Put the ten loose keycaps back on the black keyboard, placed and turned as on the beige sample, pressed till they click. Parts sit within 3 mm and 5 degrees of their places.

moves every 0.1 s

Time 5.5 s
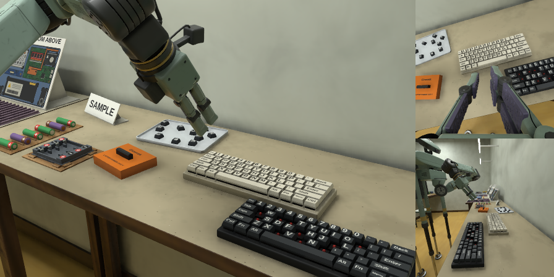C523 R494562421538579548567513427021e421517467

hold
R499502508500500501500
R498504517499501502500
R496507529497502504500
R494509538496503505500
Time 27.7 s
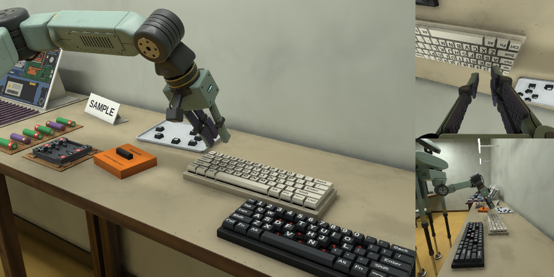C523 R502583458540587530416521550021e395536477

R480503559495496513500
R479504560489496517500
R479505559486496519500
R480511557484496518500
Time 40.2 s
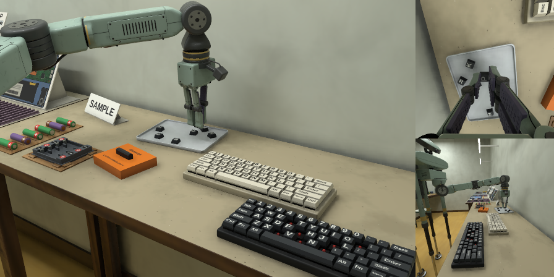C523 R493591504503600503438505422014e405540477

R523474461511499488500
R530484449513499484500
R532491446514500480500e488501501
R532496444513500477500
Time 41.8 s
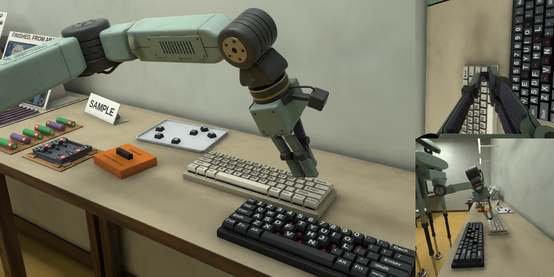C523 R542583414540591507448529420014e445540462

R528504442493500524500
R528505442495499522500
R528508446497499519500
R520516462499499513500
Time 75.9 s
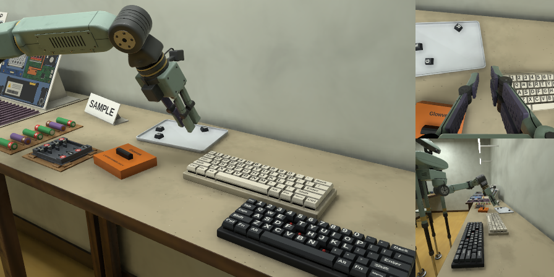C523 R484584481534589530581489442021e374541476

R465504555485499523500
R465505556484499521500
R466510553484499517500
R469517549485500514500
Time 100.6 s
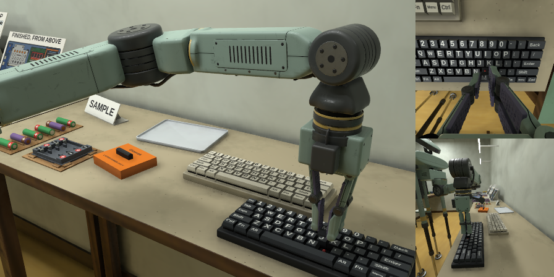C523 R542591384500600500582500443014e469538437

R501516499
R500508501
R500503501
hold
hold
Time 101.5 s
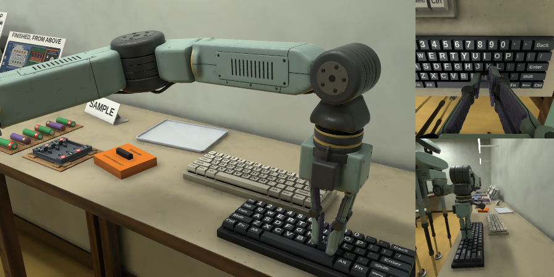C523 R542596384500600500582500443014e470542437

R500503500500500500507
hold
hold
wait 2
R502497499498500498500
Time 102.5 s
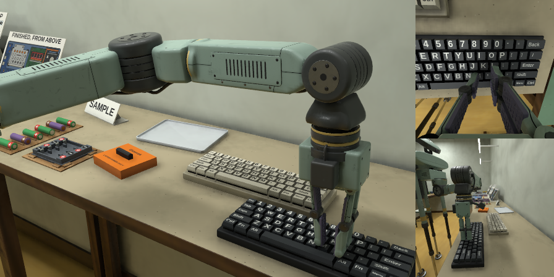C523 R544595382507600495582492443022e468543440

R502508499499500498500
R500507500
hold
hold
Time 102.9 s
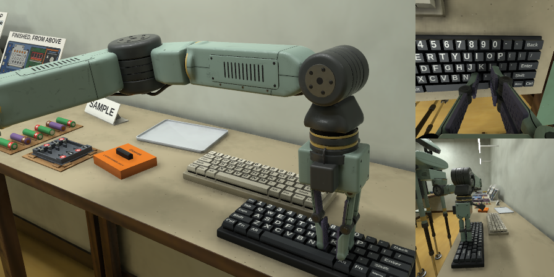C523 R544596382508599495582490443021e468543440

hold
hold
R500498500
R500490500500500500540
R500478500502500497540
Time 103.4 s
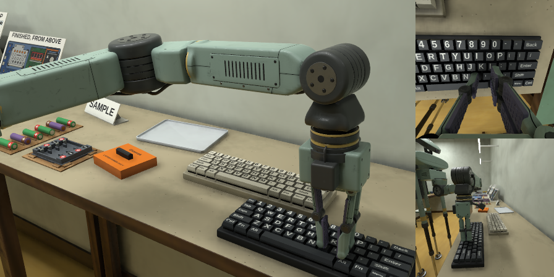C523 R545595382508600495582490443023e468542440

R499468498504500493540
R492462493506499489540
R484460487507499488540
R478466482507500489540e491474502
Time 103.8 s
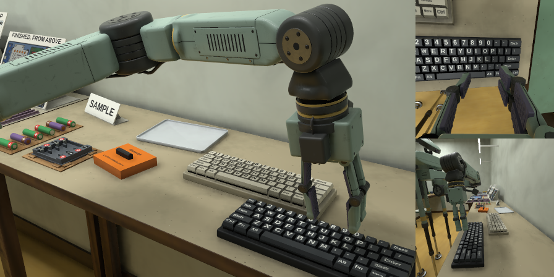C523 R541580379521598502581483443055e465532442

R477475481506500491540e494481500
R482485484505500494540
R487490489503500496540
R494495494501500498538
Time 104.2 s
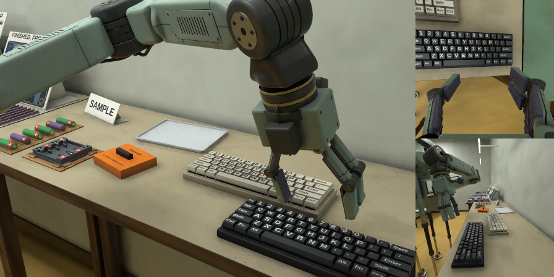C523 R534572373532594509578479442091e463526441

hold
R500500500
hold
hold
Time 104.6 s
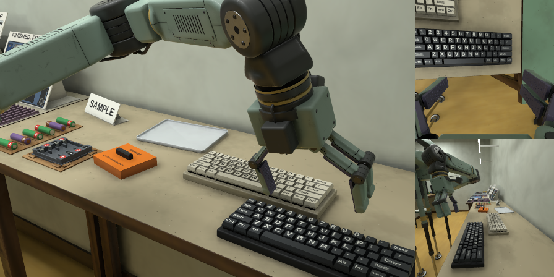C523 R533572372532594509578479442120e463525441

hold
hold
hold
hold
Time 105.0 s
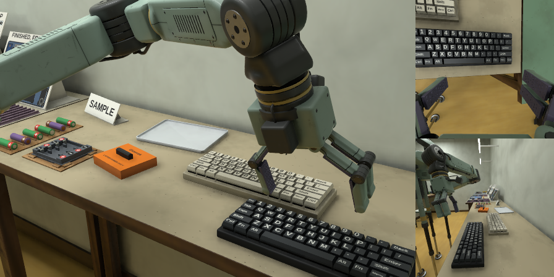C523 R533572372532594509578479442120e463525441

hold
hold
hold
hold
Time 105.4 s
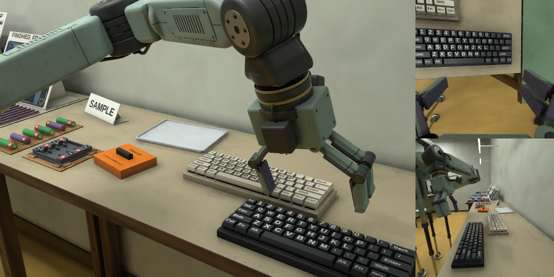C523 R533572372532594509578479442120e463525441

done
